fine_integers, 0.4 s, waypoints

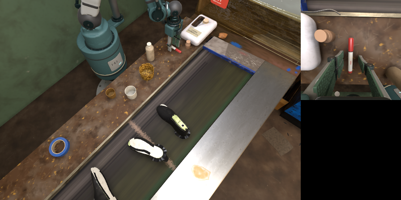R 390 354 27, 0 0 -100, 0 -100 0, 55. Camera 954 -373 1040, -34 27 -90, 73 68 -8
39021,35368,2726,31410,11,28,5547

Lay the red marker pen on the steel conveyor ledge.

39042,35426,2818,31403,8,-2,0
